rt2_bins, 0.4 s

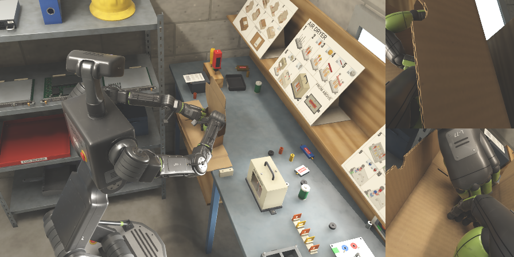R 573 61 867, 1 1 -100, 37 93 1, 75, tips 15 2 124, 21 90 126, 4 95 125, -12 95 122, -27 95 107. L 618 168 878, 75 19 -63, -28 96 -5, 0, tips 9 -39 123, 21 -51 124, 5 -52 125, -13 -53 121, -30 -52 110. Base. Camera -280 -985 2121, 44 60 -67, 83 -56 4

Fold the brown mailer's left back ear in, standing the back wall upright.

0 128 128 128 128 128 128 50 128 128 128 128 128 128 128 128 128 128 128 128 128 128 128 127 128 127 128 128 128 255 128 127 128 128 127 128 128 128 128 129 127 129 128 129 127 128 128 128
